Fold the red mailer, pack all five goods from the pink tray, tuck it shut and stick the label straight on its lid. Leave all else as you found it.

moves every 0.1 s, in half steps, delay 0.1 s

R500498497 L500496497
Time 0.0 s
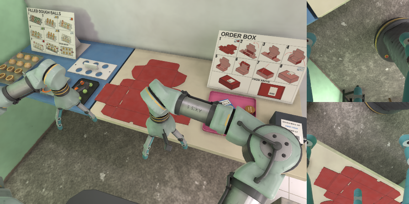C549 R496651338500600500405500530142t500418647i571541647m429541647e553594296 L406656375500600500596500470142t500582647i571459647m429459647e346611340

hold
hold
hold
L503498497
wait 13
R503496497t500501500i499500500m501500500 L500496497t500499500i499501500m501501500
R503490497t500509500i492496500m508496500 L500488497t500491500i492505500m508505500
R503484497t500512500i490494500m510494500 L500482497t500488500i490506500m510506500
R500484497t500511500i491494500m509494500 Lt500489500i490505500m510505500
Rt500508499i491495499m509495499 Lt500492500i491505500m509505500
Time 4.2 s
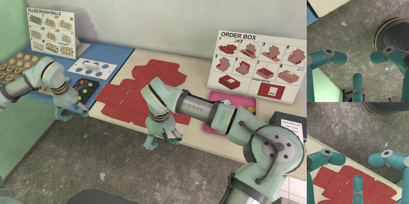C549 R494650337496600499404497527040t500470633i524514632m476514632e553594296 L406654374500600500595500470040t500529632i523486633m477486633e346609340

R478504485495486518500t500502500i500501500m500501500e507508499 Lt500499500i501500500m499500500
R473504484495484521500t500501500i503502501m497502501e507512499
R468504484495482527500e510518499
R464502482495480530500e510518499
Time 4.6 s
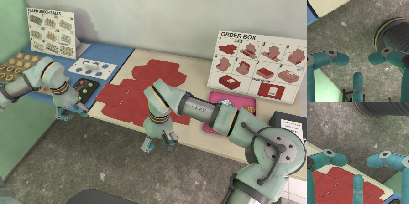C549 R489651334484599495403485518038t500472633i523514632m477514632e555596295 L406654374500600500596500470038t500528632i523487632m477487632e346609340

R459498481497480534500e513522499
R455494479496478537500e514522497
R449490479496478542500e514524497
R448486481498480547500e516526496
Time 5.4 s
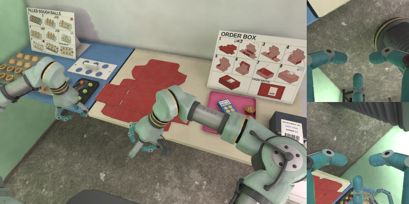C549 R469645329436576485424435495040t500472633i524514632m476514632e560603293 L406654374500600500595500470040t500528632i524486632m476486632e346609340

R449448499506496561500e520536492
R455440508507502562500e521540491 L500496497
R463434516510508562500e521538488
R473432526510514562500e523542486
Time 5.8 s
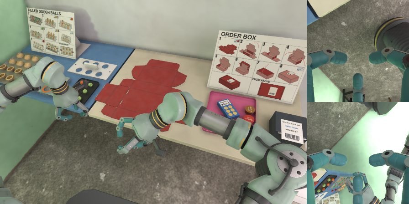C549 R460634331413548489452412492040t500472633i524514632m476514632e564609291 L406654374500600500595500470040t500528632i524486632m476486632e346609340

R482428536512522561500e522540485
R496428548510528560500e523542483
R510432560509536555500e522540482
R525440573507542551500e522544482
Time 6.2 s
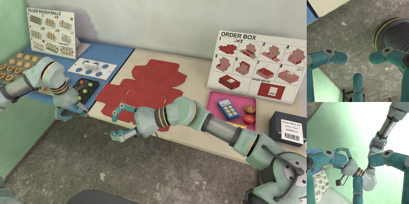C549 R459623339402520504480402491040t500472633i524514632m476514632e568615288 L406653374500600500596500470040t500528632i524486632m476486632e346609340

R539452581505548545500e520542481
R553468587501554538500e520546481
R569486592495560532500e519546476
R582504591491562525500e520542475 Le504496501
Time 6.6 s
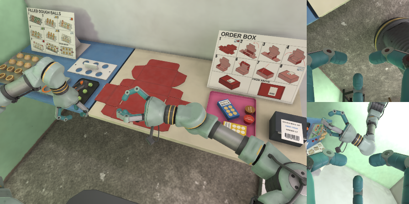C549 R469615357408494539503400493040t500472633i524514632m476514632e571621284 L406653375500600500595500470040t500528632i524486632m476486632e346609340

R592530590486564517500e520544475
R599550583480562505500
R595562575475558497500
R572564566475550488500e503512497 Le506498503
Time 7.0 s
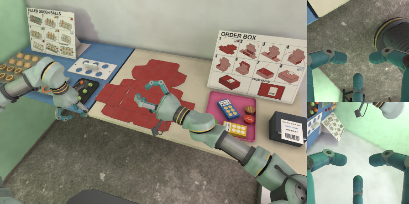C549 R484623371425496566506400501040t500472633i524514632m476514632e575627279 L406653374500600500596500470040t500528632i524486632m476486632e346608340

R538554563476540478500e487496524
R505544557477528467500e471472545 Le503508503
R488542551477520456500e459454556
R488548542476516446500e455448557
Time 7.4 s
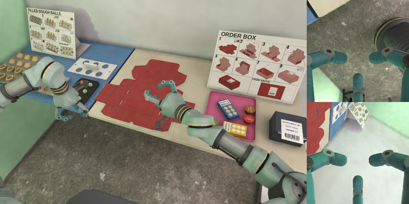C549 R489633382441518579491402515040t500472633i524514632m476514632e572624284 L406653374500600500595500470040t500528632i524486632m476486632e346609340

R498560532474512433500e452446554
R507564519475506425500e451444550
R517568503473496417500e451444544
R531560489473486415500e458454535
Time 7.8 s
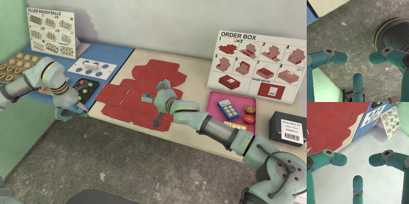C549 R490645387459551576453417530040t500472633i524514632m476514632e564615292 L406654374500600500596500470040t500528632i524486632m476486632e346609340

R546552478475476416500e471474525
R554546470476466423500e481488515
R557538464477458430500e490498510
R555534459476452437500e493502507
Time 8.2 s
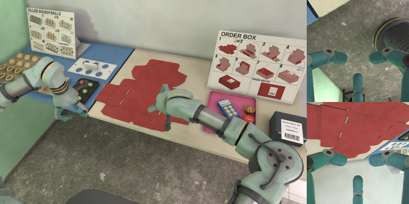C549 R500656381479578559413458525040t500472633i524514632m476514632e561611295 L406654374500600500595500470040t500528632i524486632m476486632e346609340

R550526454476448443500e494508508
R545522451473444449500e494508508
R541518450473440454500e494508508
R538512450473438460500e494502506
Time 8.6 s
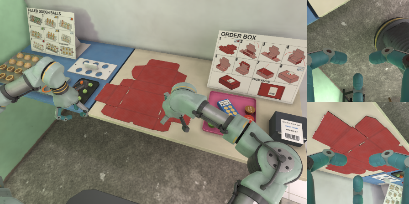C549 R507660374487590542401486501040t500472633i524514632m476514632e560612296 L406653374500600500595500470040t500528632i524486632m476486632e346609340

R535508450475436466500e496502504
R531502451475436471500e496504504
R529498452476436475500e496508507
R526498455476436478500
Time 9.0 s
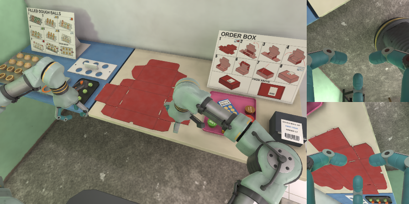C549 R513661365492597524407501464040t500472633i524514632m476514632e560612296 L406653374500600500596500470040t500528632i524486632m476486632e346609340

R523498458478438483500
R521496461479440487500
R518492464482442490500e496504504
R519490468483446491500e496506504
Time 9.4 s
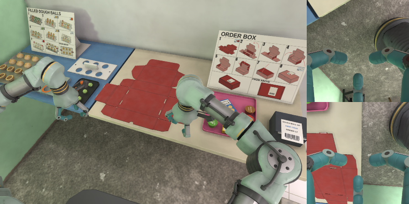C549 R517661357495600508429502429040t500472633i524514632m476514632e560612296 L406654374500600500596500470040t500528632i524486632m476486632e346609340

R516492471485450495500e494510508
R515492475486454497500e496506504
R512492478487458498500e496504504
R512492480490462498500e496502504
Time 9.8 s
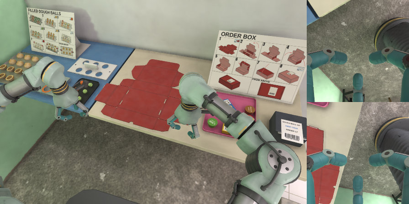C549 R519660353496600499449497414040t500472633i524514632m476514632e560613296 L406654374500600500596500470040t500528632i524486632m476486632e346609340

R512492483492466497500e496502504
R510492485493472498500e494506508
R507494487494478500500e494506508
R506494492496484501500
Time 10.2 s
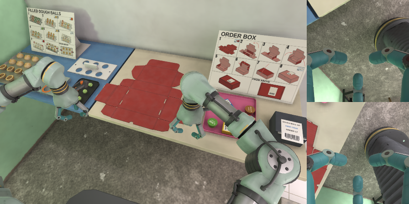C549 R521659351497600493466493406040t500472633i524514632m476514632e560613296 L406653374500600500595500470040t500528632i524486632m476486632e346609340

R504496493497488500500
hold
hold
hold
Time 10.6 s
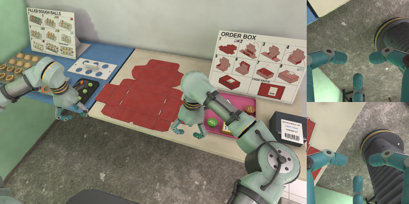C549 R522659350498600492470492405040t500472633i524514632m476514632e560613296 L406653374500600500596500470040t500528632i524486632m476486632e346609340

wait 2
L503498497
L507498496500502497500
L510500493499504496500
L514500492496506493500
L517500492496508490500e506502503
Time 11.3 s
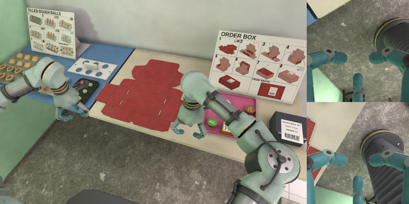C549 R522659350498600492470492405040t500472633i524514632m476514632e560613296 L407654374502600499595497469040t500528632i524486632m476486632e346610340

L523500492495510489500e506502503
L526500489495512486500e507502504
L530498488495512483500e504506504
L534498487493512481500e504506504
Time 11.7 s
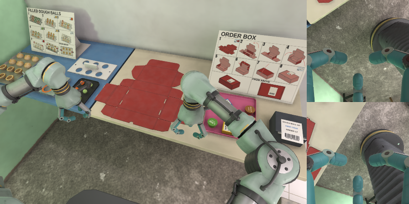C549 R522659350498600492470492405040t500472633i524514632m476514632e560613296 L411654373509600495593490463040t500528632i524486632m476486632e346610340

L538498485493512479500e504508504
L543496484492514477500e510506507
L547494483491514473500e504510504
L551490481491514470500e504510504
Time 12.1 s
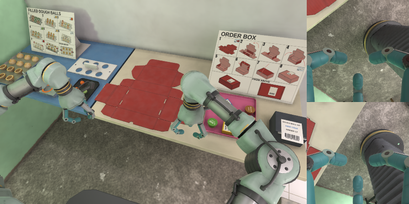C549 R521659350498600492470492405040t500472633i524514632m476514632e560613296 L418654370521597490587477457040t500528632i524486632m476486632e347611341

L554488481491514467500e506512506
L558482480491514464500e506512506
L563478479488512462500e506514506
L565474479488510459500e506514506
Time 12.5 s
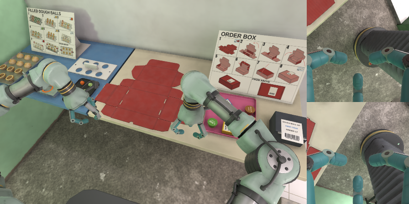C549 R522659350498600492470492405040t500472633i524514632m476514632e560613296 L428652367538591482577458452040t500528632i524486632m476486632e347613341

L565468479487508457500e504512504
L567462477485506456500e504514504
L567458477482502456500e510512507
L566456476480500456500e511514509
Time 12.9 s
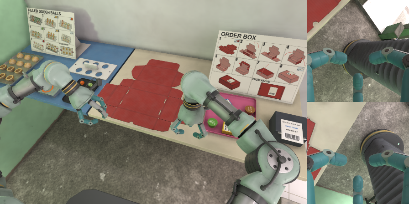C549 R522659350498600492470492405040t500472633i524514632m476514632e560613296 L440646363558577472561436453040t500528632i524486632m476486632e348615342

L563454476475498457500e511514509
L560454476471496458500e511514509
L557456476465492461500e511516509
L553460474460492467500e515514510
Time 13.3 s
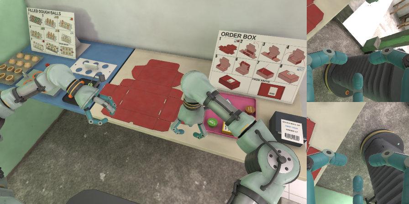C549 R522659350498600492470492405040t500472633i524514632m476514632e560613296 L452638359575555463543417465040t500528632i524486632m476486632e349616343

L550464471452492474500e514512509
L546468470445492478500e520512512
L543476470440492483500e520512512
L540484470434490489500e520512512
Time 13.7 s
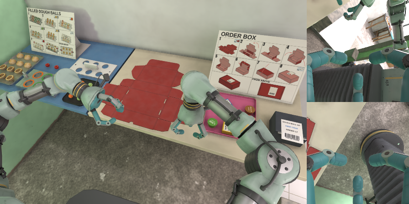C549 R522659350498600492470492405040t500472633i524514632m476514632e560613296 L461632354584530455531405494040t500528632i524486632m476486632e351618344

L539490471428492494500e520516512
L537498475424492498500e524514513
L537506481419492503500e522512512
L536512488415490507500e527510513
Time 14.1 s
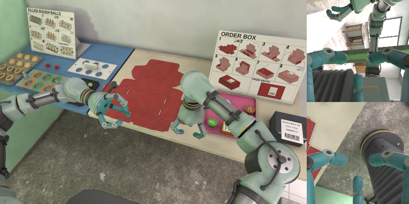C549 R522659350498600492470492405040t500472633i524514632m476514632e560613296 L467630350587507451527411536040t500528632i524486632m476486632e354620346

L535518496415488510500e527512513
L534526506415484512500e521510510
L532536516416482517500e525512512
L533546526419478520500e524508510
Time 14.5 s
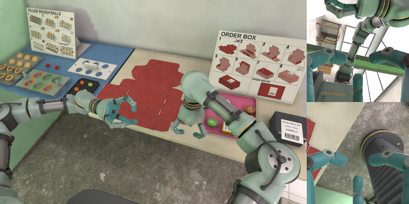C549 R522659350498600492470492405040t500472633i524514632m476514632e560613296 L474633350590489459528442577040t500528632i524486632m476486632e358621348

L535554539425472523500e524508510
L534564550432466527500e522504509
L536570563441460531500e522502509
L531578573454458539500e525500509
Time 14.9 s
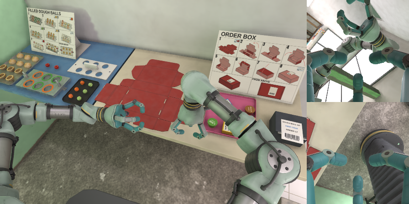C549 R522659350498600492470492405040t500472633i524514632m476514632e560613296 L480643358597489480518485597040t500528632i524486632m476486632e362622349

L528572578469456543500e525498509
L520564578484460546500
L511550575493464545500
L503540569499470545500
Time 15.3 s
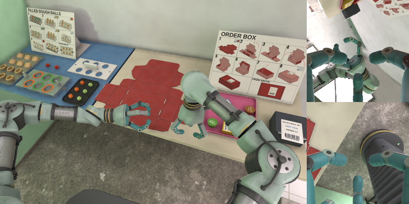C549 R522659350498600492470492405040t500472633i524514632m476514632e560613296 L485657373599512505494505600040t500528632i524486632m476486632e365621350

L496532562502474545500
L490526554502476545500e518492505
L484524544502480545500e515500505
L478522535499484545500e514496503
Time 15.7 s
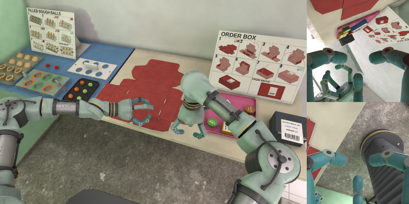C549 R522659350498600492470492405040t500472633i524514632m476514632e560613296 L484664384590538520478501598040t500528632i524486632m476486632e367620351

L473516526498488544500e518492505
L470512518496490542500e518492505
L466510508495494544500e518492505
L465508501494498542500e518494505
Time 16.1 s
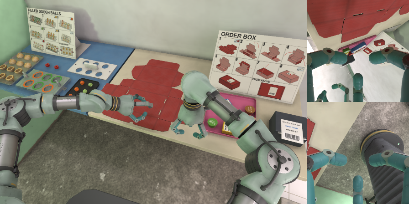C549 R522659350498600492470492405040t500472633i524514632m476514632e560613296 L479668390576560526472495596040t500528632i524486632m476486632e369618351

L462504495492500541500e518496505
L461500491491504539500e517492503
L458496485492506538500e517492503
L458492482491508537500e517494503
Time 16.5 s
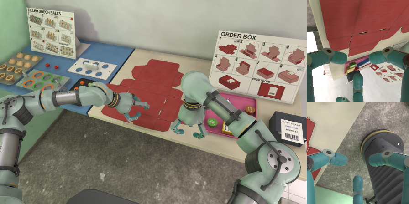C549 R522659350498600492470492405040t500472633i524514632m476514632e560613296 L472670389559577522474493596040t500528632i524486632m476486632e371616352

L459488478491510534500e514498503
L458486477491512534500e518498505
L458484477491514531500e518496505
L459482475492516530500e517492503
